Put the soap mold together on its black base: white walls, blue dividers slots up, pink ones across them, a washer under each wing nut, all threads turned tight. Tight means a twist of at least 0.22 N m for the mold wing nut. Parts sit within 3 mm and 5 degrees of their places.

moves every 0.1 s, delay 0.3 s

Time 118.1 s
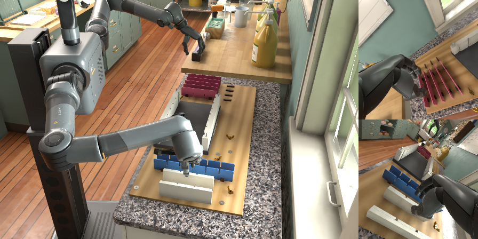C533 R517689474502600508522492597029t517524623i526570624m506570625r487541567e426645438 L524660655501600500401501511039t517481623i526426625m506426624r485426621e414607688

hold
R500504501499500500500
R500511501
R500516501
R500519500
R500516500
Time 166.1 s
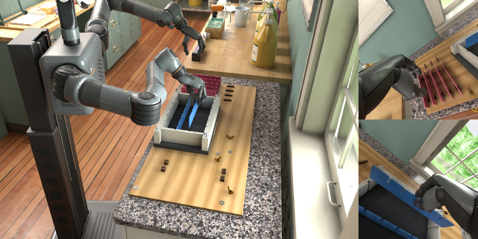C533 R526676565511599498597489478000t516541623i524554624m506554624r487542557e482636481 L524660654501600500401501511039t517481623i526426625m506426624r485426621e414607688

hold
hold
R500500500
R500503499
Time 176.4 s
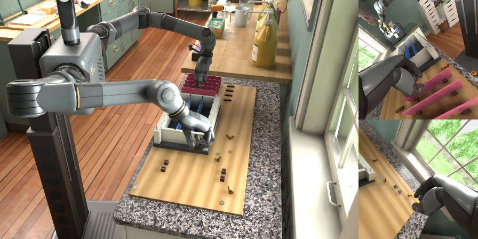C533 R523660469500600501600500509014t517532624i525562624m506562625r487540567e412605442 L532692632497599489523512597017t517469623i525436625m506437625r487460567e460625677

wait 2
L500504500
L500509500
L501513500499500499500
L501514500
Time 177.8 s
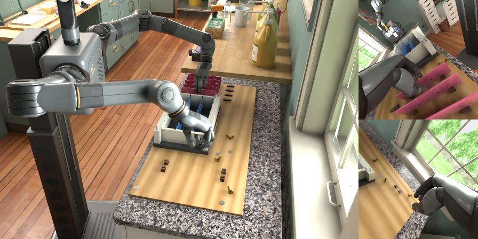C533 R523660469500600500600500509014t517532624i525562624m506562625r487540567e412605442 L532699632498599488523512597017t517469623i525436625m506437625r487460567e461628676

Lm500505500
Lt500496500i499505500m500505500
Lt500496500i500505500m500505500
Lt500496500i499505500m500505500
Lt500496500i499506500m500505500
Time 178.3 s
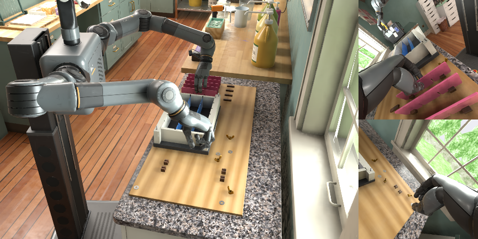C533 R523660469500600500600500509014t517532624i525562624m506562625r487540567e412605442 L532699632498599488523512597008t517465623i525441625m506441625r487460567e461628676

Lt500495499i500503499m500503499
Lt502482493i499509496m500508495r500500498
Lt504469484i499514492m500513491r500500497
L500497500t505467482i499516492m500515490
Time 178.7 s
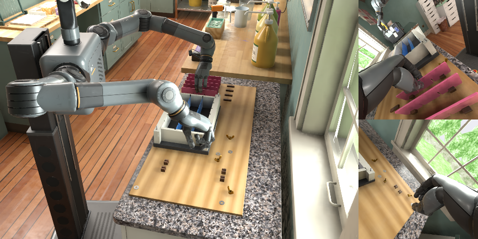C533 R523660469500600500600500509014t517532624i525562624m506562625r487540567e412605442 L532699632498599488523512597000t517463624i524446625m506446625r487460567e461628676

L500484500t505467483i499517492m500517491r500500497
L500468499t505469484m500517491r500500497
L500455499i499518492e495481502
L499449498r500500497e494480502
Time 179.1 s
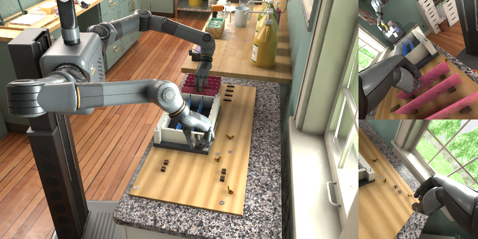C533 R523660469500600500600500509014t517532624i525562624m506562625r487540567e412605442 L532698632498599488523512597000t517459623i524446624m506446624r487460564e461628676

L498451489e494482501
L496461478e498486499
L494476463t506468483r500499498e501490497
L492491452e505495495
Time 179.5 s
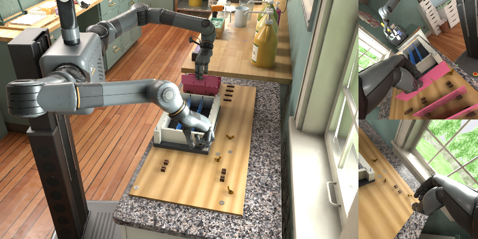C533 R523660469500600500600500509014t517532624i525562624m506562625r487540567e412605442 L532679631499599488523512597000t516460623i524446624m506447624r487460560e458621678

L490499447e509498493
L490501447r500499499e511498491
L490503448
L490507451
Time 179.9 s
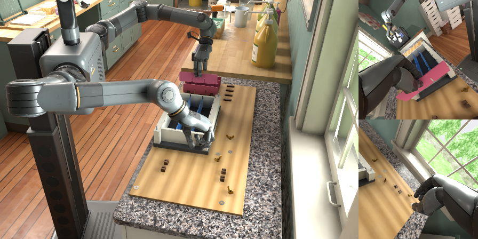C533 R523660469500600500600500509014t517532624i525562624m506562625r487540567e412605442 L529670614498599488523512597000t517460623i524446624m506447624r487459558e459617676

L493513466
L497517484499500500500
L499513495
hold
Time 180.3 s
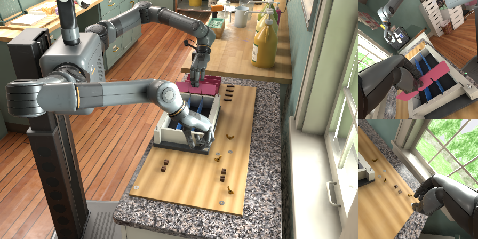C533 R523660469500600500600500509014t517532624i525562624m506562625r487540567e412605442 L525673593498599488523512597000t517460623i524446624m506447624r487458557e464617672

hold
hold
hold
hold
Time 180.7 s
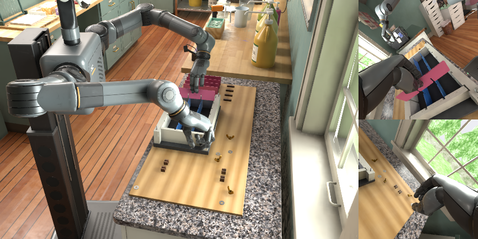C533 R523660469500600500600500509014t517532624i525562624m506562625r487540567e412605442 L525677590498599488523513597000t517460623i524446624m506447624r487458557e466619671

hold
L499502500500503500500
L499504499500505500500
L500503499500504500500
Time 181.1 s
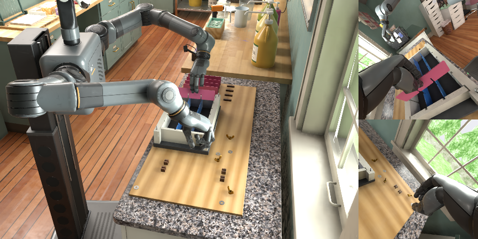C533 R523660469500600500600500509014t517532624i525562624m506562625r487540567e412605442 L525677590498599488523513597000t517460623i524446624m506447624r487458557e466619671

hold
hold
hold
hold
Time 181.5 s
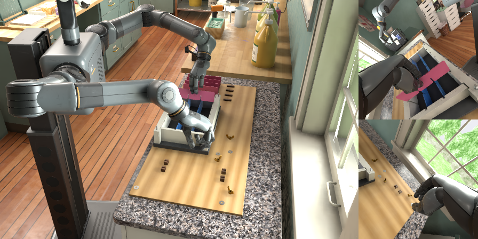C533 R523660469500600500600500509014t517532624i525562624m506562625r487540567e412605442 L525678590497599488528513595000t517460623i524446624m506447624r487458557e467620670

L499500500
hold
hold
hold
hold
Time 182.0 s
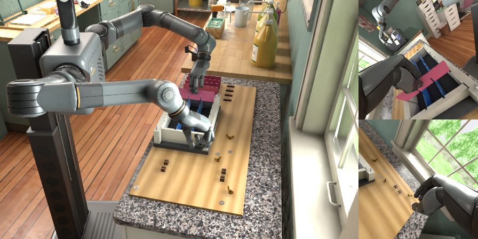C533 R523660469500600500600500509014t517532624i525562624m506562625r487540567e412605442 L525678590497599488528513595000t517460623i524446624m506447624r487458557e467620670

L501500500
L501502500
L500503500
L499503500
L499503500
L500503499
L500502497e501497498
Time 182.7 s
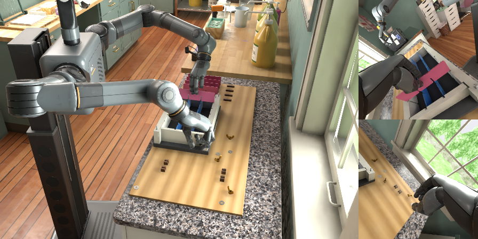C533 R523660469500600500600500509014t517532624i525562624m506562625r487540567e412605442 L525679590497599488528513595000t517460623i524446624m506447624r487458557e467620670

L500501499
L500500502
L500500504
L500501503
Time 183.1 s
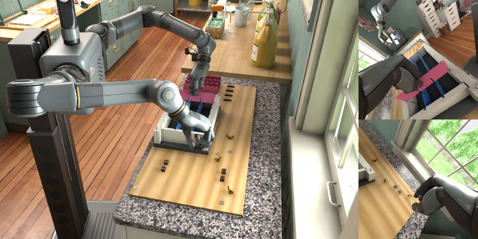C533 R523660469500600500600500509014t517532624i525562624m506562625r487540567e412605442 L525680590497599488528513595000t517460623i524446625m506447624r487458557e467620670

L500502500
L500503498
L500504499
L499504500
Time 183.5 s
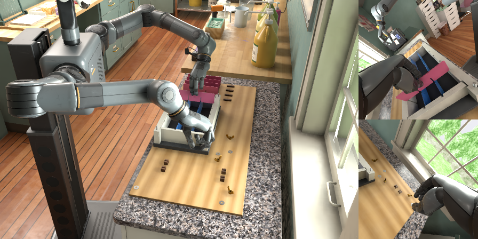C533 R523660469500600500600500509014t517532624i525562624m506562625r487540567e412605442 L525680590497599488528513595000t517460623i524446625m506447624r487458557e467620670

L499504500
L500504500
hold
L500500500
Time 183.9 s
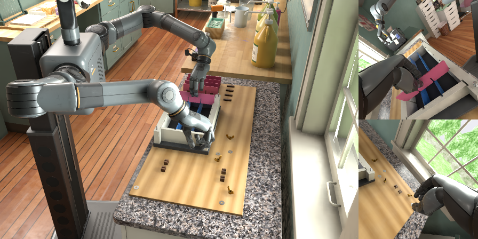C533 R523660469500600500600500509014t517532624i525562624m506562625r487540567e412605442 L525682590497599488528513595000t517460623i524446625m506447624r487458557e467621670

hold
hold
hold
L500506500
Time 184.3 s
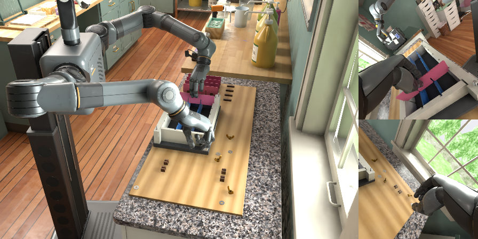C533 R523660469500600500600500509014t517532624i525562624m506562625r487540567e412605442 L525683590497599488528513595000t517460623i524446625m506447624r487458557e468621670

L500512499
L499517499
L499518500
L499518500
L500516499
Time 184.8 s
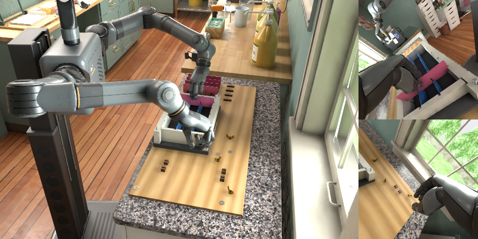C533 R523660469500600500600500509014t517532624i525562624m506562625r487540567e412605442 L525686590497599488528513595000t517460623i524446624m506447624r487458557e468622669

L500512499e502502498
L499508499
hold
L499502499
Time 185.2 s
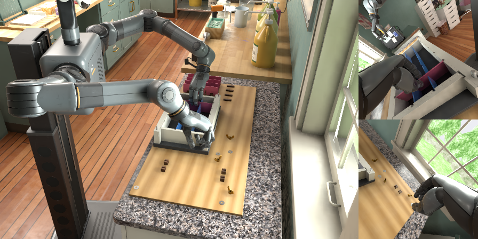C533 R523660469500600500600500509014t517532624i525562624m506562625r487540567e412605442 L525694590497599488528513595000t517460623i524446624m506447624r487458557e469626669

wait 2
Lt503483493i499509496m500508496
L500501499t500499500i500501500m500501500
L500500499t500501500i500499500m500499500
L500500500t500501500i500498500m500498500
L500500500t500501500i500498500m500498500
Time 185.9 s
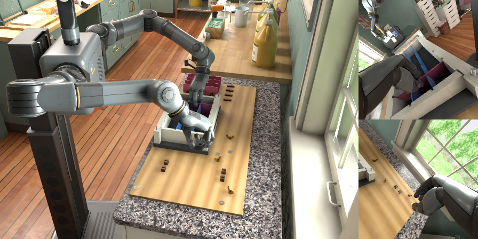C533 R523660469500600500600500509014t517532624i525562624m506562625r487540567e412605442 L525694590498599488528513595000t517461623i524446624m506447624r487458557e469626669

L500497500t500501499i500497500m500497500
L500485500t500507500i501492500m500492500r500501503
L500472501t500508500m500492500r500501505
L501461507t500506500r500501505
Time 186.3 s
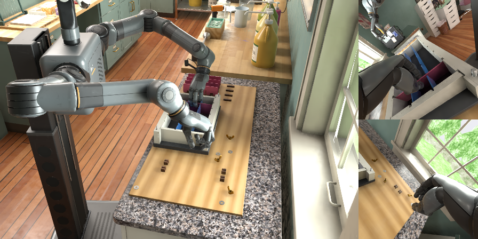C533 R523660469500600500600500509014t517532624i525562624m506562625r487540567e412605442 L525694590497599488528513595003t517464624i524444625m506445624r487458557e469626669

L503458515t500502500r500501506e491483506
L506472530500499501500e488488509
L509489544500498501500r500500503e487495511
L510499552e488500511
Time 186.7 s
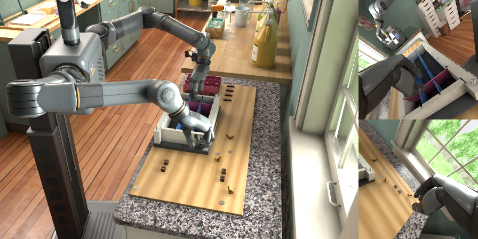C533 R523660469500600500600500509014t517532624i525562624m506562625r487540567e412605442 L525681592498599488528513595017t517471623i525437625m506437624r487459562e467622670

L510500554500499500500r500500501e488500510
L510501553501499500500
L510501552501498500500
L510502551
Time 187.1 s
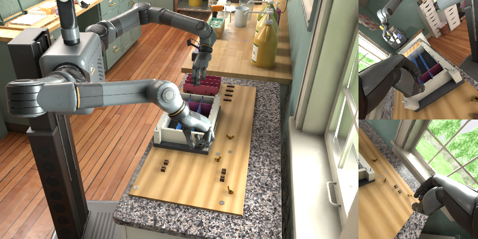C533 R523660469500600500600500509014t517532624i525562624m506562625r487540567e412605442 L529676610497599487526513596018t517471623i525436625m506437625r487459566e462619674

L509506549501499501500
L507523537501499501500e503506498
L504537521
L502537509
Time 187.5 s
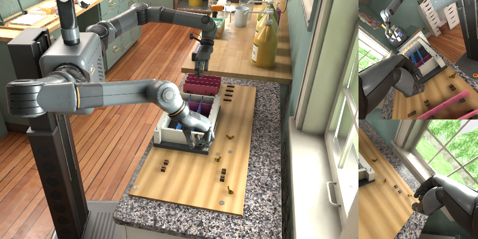C533 R523660469500600500600500509014t517532624i525562624m506562625r487540567e412605442 L533677632498599488524513596017t517471623i525436625m506437625r487460567e458620677

L500527502
L499514499
L499504499
hold
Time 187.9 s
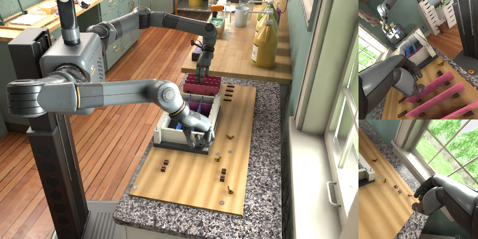C533 R523660469500600500600500509014t517532624i525562624m506562625r487540567e412605442 L534690641497599488523512597017t517471623i525436625m506437625r487460567e460625676

hold
hold
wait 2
L501507502500500499500
L502515503
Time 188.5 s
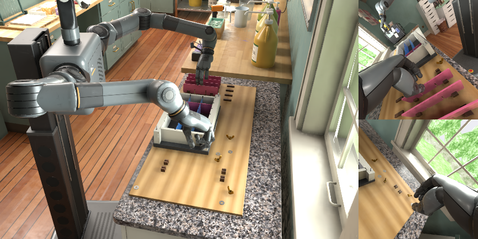C533 R523660469500600500600500509014t517532624i525562624m506562625r487540567e412605442 L534693641497599488523512597017t517471623i525436625m506437625r487460567e461626676

L501517502
L501512501
L500507500
hold
hold
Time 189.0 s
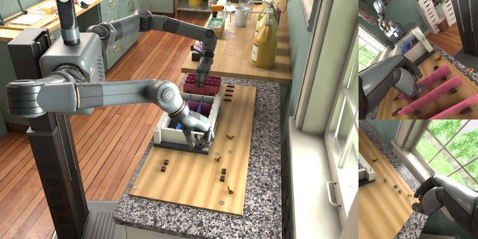C533 R523660469500600500600500509014t517532624i525562624m506562625r487540567e412605442 L535697641498599488523512597017t517471623i525436625m506437625r487460567e461629676

hold
Lt500498500i500503500m500503500
Lt500495500i500505500m500505500
Lm500505500
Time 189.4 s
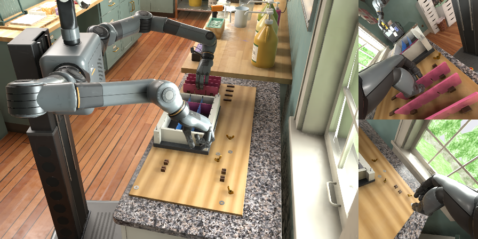C533 R523660469500600500600500509014t517532624i525562624m506562625r487540567e412605442 L535699641498599488523512597017t517471623i525436625m506437625r487460567e462629676

Lt500496500i500505500m500505500
Lt500496500i500505500m500505500
Lt500496500i500505500m500505500
Lt500496500i499506500m500505500
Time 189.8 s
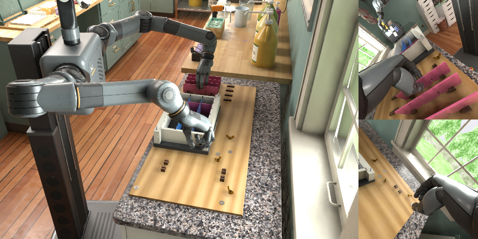C533 R523660469500600500600500509014t517532624i525562624m506562625r487540567e412605442 L535699641498599488523512597009t517466623i525441625m506441625r487460567e462629676

Lt500496500
Lt501488496i500506497m500505497r500500499
Lt503475489i499511494m500511493r500500497
L500498500t505466482i499516491m500516490
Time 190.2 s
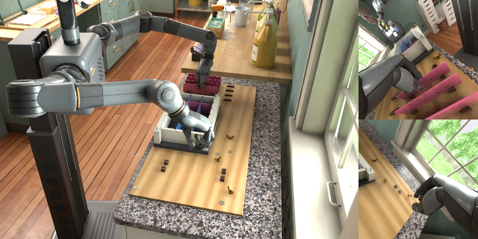C533 R523660469500600500600500509014t517532624i525562624m506562625r487540567e412605442 L535699641498599488523512597001t517463624i524446625m506446625r487460567e462629676

L500484500t505468483r500500497
L500468500t505468483i499518491m500517490r500500497
L500455500r500500497e493481503
L499450499r500500497e494479502
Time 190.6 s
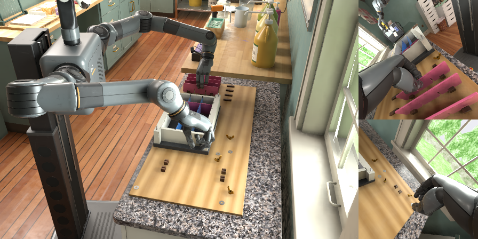C533 R523660469500600500600500509014t517532624i525562624m506562625r487540567e412605442 L535698641498599488523512597000t516460623i524447624m506447624r487460564e462629676

L498452491500499500500e494481502
L496459479r500499497e494483501
L493475465
L491491453
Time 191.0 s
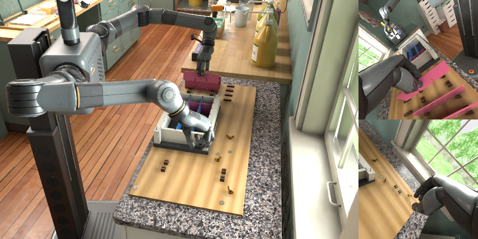C533 R523660469500600500600500509014t517532624i525562624m506562625r487540567e412605442 L534679641498599488523512597000t516460623i524447624m506447624r487460560e459622677

L489498447r500499499
L489500447
L489500447e507497494
L489499447e510495491
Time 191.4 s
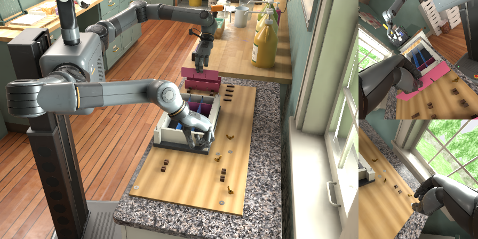C533 R523660469500600500600500509014t517532624i525562624m506562625r487540567e412605442 L531670625498599489522511597000t516460623i524447624m506447624r487459558e458617677

L489499448e511497490
L489500447e513498488
L490503448e515499486
L490507452e516502485
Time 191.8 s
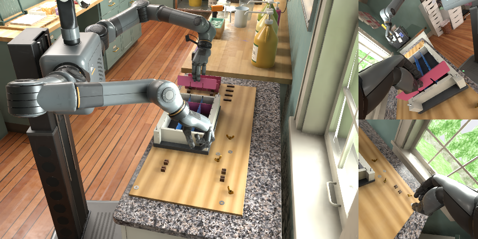C533 R523660469500600500600500509014t517532624i525562624m506562625r487540567e412605442 L527670602498599489522511597000t516460623i524447624m506447624r487458557e461616675

L493513467e511503489
L496517484
L499512496
hold
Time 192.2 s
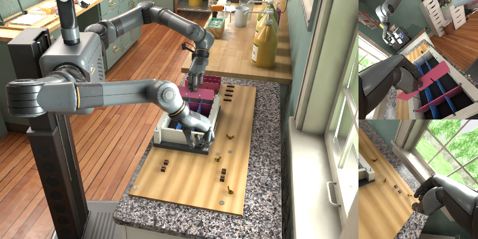C533 R523660469500600500600500509014t517532624i525562624m506562625r487540567e412605442 L523672580498599489522511597000t516460623i524447624m506447624r487458557e468616668

hold
hold
hold
Lt506469484r500499499
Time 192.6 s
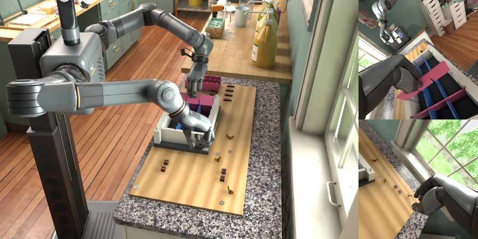C533 R523660469500600500600500509014t517532624i525562624m506562625r487540567e412605442 L522677578498599489522511597000t516460623i524447624m506447624r487458557e470617667

hold
hold
L499503500499503499500
L499506499499504498500
L499505499500503499500
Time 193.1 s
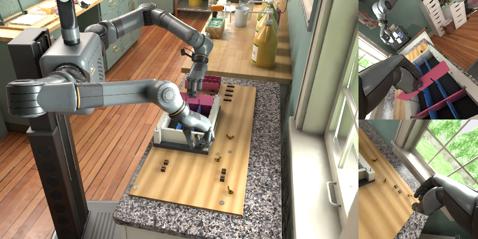C533 R523660469500600500600500509014t517532624i525562624m506562625r487540567e412605442 L522676578498599489522512597000t516460623i524447624m506447624r486457556e469617667

L500502500
hold
hold
hold
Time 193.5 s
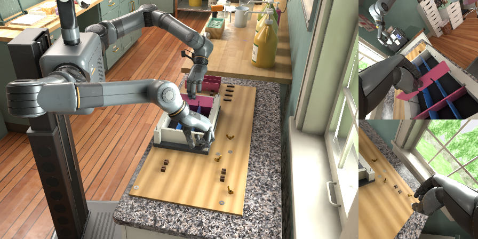C533 R523660469500600500600500509014t517532624i525562624m506562625r487540567e412605442 L522678578499599488526512596000t517460623i524447624m506447624r486457556e470619667

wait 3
L500500501501500500500
L500501501
L500503500
L499504500
L499504500
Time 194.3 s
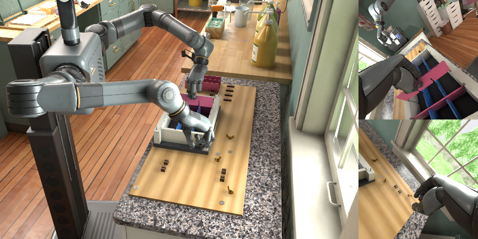C533 R523660469500600500600500509014t517532624i525562624m506562625r487540567e412605442 L522678578499599489526511596000t517460623i524447624m506447624r486457556e470619666

L500502499
L500501498
hold
L500501502
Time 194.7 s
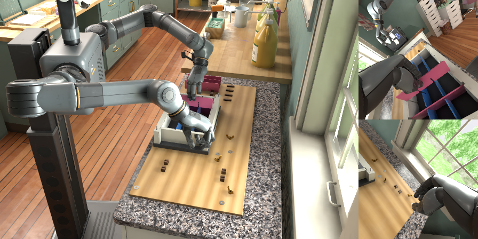C533 R523660469500600500600500509014t517532624i525562624m506562625r487540567e412605442 L522680578499599489526511596000t517460623i524447624m506447624r486457556e470619666

L500501504
L500501503
L500502500
L500503498
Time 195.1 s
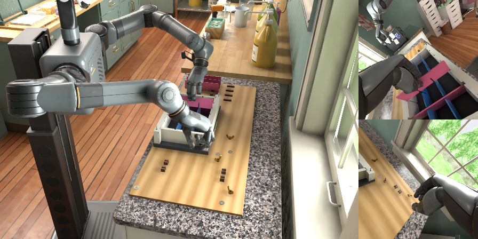C533 R523660469500600500600500509014t517532624i525562624m506562625r487540567e412605442 L522680578499599489526511596000t517460623i524447624m506447624r486457556e470619666

L500504499
L500504500
L500505500
hold
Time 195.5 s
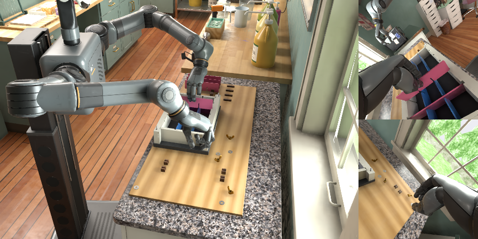C533 R523660469500600500600500509014t517532624i525562624m506562625r487540567e412605442 L522681578499599489526511596000t517460623i524447624m506447624r486457556e470620666

hold
hold
L499506500
L499512500
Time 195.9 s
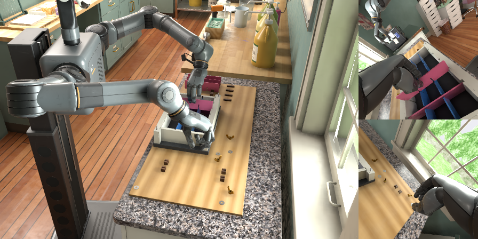C533 R523660469500600500600500509014t517532624i525562624m506562625r487540567e412605442 L522683578499599489526511596000t517460623i524447624m506447624r486457556e471621666

L499517500e502503498
L500518500
L500518500
L500516500
L500512500
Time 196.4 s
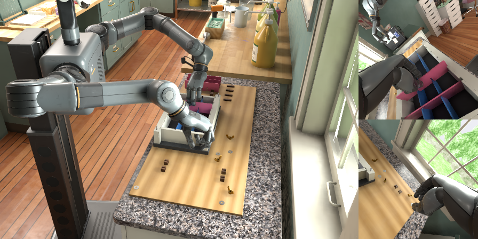C533 R523660469500600500600500509014t517532624i525562624m506562625r487540567e412605442 L522687578499599489526511596000t517460623i524447624m506447624r486457556e471622666

L499508500
hold
L499502500
hold
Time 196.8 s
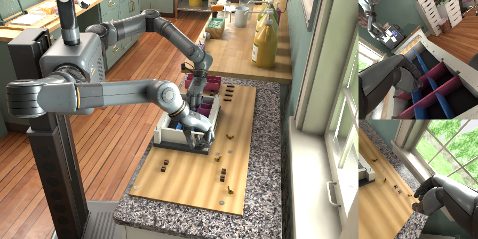C533 R523660469500600500600500509014t517532624i525562624m506562625r487540567e412605442 L522694578499599489526511596000t517460623i524447624m506447624r486457556e472625665

hold
Lt503483493i499510496m500509495
L500501500t500501500i500501500m500501500
Li500499500m500499500
L500500500t500501500i500498500m500498500
Lt500501500i500498500m500498500
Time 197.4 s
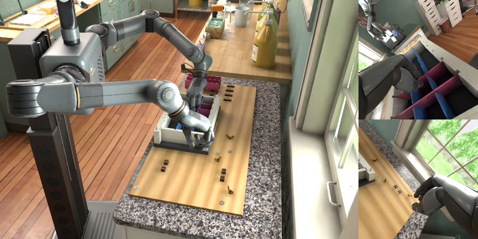C533 R523660469500600500600500509014t517532624i525562624m506562625r487540567e412605442 L522695578499599489526511596000t517461623i524446624m506447624r486457556e472625665

L500497500t500502500i500497500m500497500
L500485500t500508500i501493500m500492500r500502504
L500472501i501493500r500503506
L501461506t500505500r500503507e493482505
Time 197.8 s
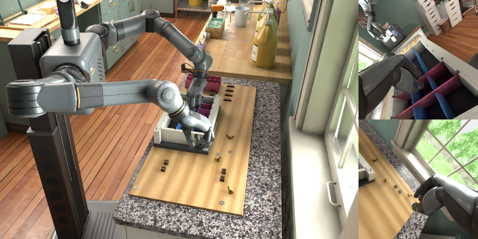C533 R523660469500600500600500509014t517532624i525562624m506562625r487540567e412605442 L522695578499599489526511596002t516463623i524444625m506445625r486457556e472625665

L503459515r500501506e491482507
L507471530m500499500r500500504e488489511
L510488544500499501500e485498515
L511498551r500500501e485501515
